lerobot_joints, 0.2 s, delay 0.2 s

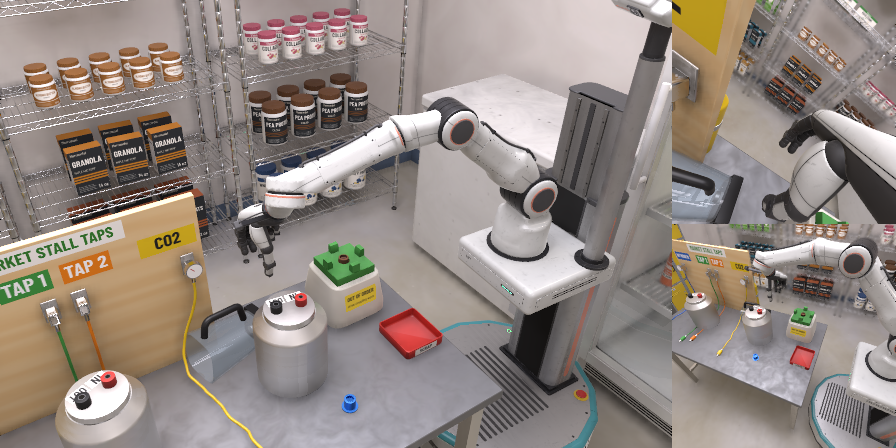R joints 7 42 66 -63 82 69, 757 -210 216, 0 -1 -100, 8 -100 0, 89, tips 21 11 176, 34 122 178, 9 122 178, -14 57 93, -30 55 85. Torso joints 463. Base. Camera 1150 932 1120, -40 -73 -56, -88 48 0
{"j1.pos": 6.6, "j2.pos": 42.3, "j3.pos": 65.9, "j4.pos": -63.0, "j5.pos": 81.8, "j6.pos": 69.3, "grip.pos": 65, "thumb_x.pos": 21.1, "thumb_y.pos": 11.3, "thumb_z.pos": 176.3, "index_x.pos": 33.9, "index_y.pos": 121.8, "index_z.pos": 177.9, "middle_x.pos": 8.9, "middle_y.pos": 121.8, "middle_z.pos": 178.0, "ring_x.pos": -13.7, "ring_y.pos": 57.0, "ring_z.pos": 93.4, "little_x.pos": -30.0, "little_y.pos": 55.5, "little_z.pos": 84.6, "t1.pos": 462.8, "forward.pos": 0.0, "left.pos": 0.0, "turn_left.pos": 0.0}

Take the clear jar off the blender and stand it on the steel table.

{"j1.pos": 5.5, "j2.pos": 41.9, "j3.pos": 67.7, "j4.pos": -60.9, "j5.pos": 75.3, "j6.pos": 72.7, "grip.pos": 44, "thumb_x.pos": 21.2, "thumb_y.pos": 27.6, "thumb_z.pos": 176.3, "index_x.pos": 33.8, "index_y.pos": 105.5, "index_z.pos": 177.9, "middle_x.pos": 8.9, "middle_y.pos": 106.0, "middle_z.pos": 178.1, "ring_x.pos": -13.7, "ring_y.pos": 57.0, "ring_z.pos": 93.4, "little_x.pos": -29.3, "little_y.pos": 55.5, "little_z.pos": 84.3, "t1.pos": 462.9, "forward.pos": 0.1, "left.pos": 0.1, "turn_left.pos": 0.0}
